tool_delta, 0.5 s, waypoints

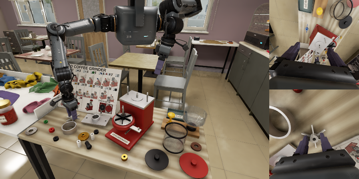R -393 583 730, 0 100 0, -77 0 63, 42. L 128 246 700, -20 98 6, -29 0 -96, 94. Base. Camera 1344, 0 47 88, 100 -1 0

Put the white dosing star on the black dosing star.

R500500500501499501479 L500500500500498500500 B500500500
